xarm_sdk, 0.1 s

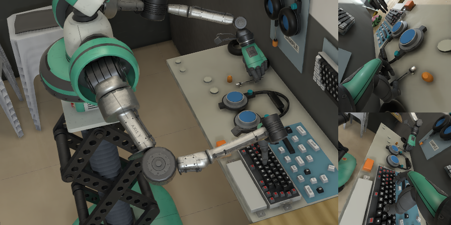R 446 -367 85, 1 0 -100, 34 94 0, 71, tips 15 4 124, 24 90 125, 6 90 125, -10 40 66, -21 39 59. L 599 55 15, 14 1 -99, -1 100 1, 8, tips 18 -31 106, 18 -63 108, 6 -44 74, -10 -40 66, -21 -39 60. Base. Camera -58 -1369 1249, 16 73 -66, 95 -29 -9
right.set_servo_cartesian([446.1, -367.2, 85.4, 179.8, 0.3, 159.9])
right.set_gripper_position(630)
right.move_thumb(14.9, 3.5, 124.1)
right.move_index(23.6, 89.7, 125.3)
right.move_middle(6.2, 89.8, 125.2)
right.move_ring(-9.6, 40.1, 65.8)
right.move_little(-21.5, 39.4, 59.4)
left.set_servo_cartesian([599.0, 55.0, 15.5, 179.6, 8.0, -179.4])
left.set_gripper_position(69)
left.move_thumb(17.6, -30.6, 105.9)
left.move_index(17.7, -63.2, 108.0)
left.move_middle(6.2, -43.5, 74.2)
left.move_ring(-9.8, -40.4, 66.2)
left.move_little(-21.5, -39.0, 60.0)
base.move(0.0, 0.0, 0.0)

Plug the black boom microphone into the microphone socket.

right.set_servo_cartesian([446.1, -367.3, 85.3, 179.8, 0.3, 159.9])
right.set_gripper_position(634)
right.move_thumb(15.1, 3.3, 124.0)
right.move_index(23.6, 89.9, 125.3)
right.move_middle(6.2, 90.0, 125.2)
right.move_ring(-9.7, 40.2, 65.8)
right.move_little(-20.9, 39.6, 58.6)
left.set_servo_cartesian([598.9, 55.8, 14.0, 179.5, 8.0, -179.4])
left.set_gripper_position(72)
left.move_thumb(17.6, -30.3, 106.0)
left.move_index(17.3, -63.8, 108.2)
left.move_middle(6.1, -43.6, 74.9)
left.move_ring(-9.7, -40.4, 66.4)
left.move_little(-21.2, -39.1, 60.3)
base.move(0.2, -0.1, 0.0)
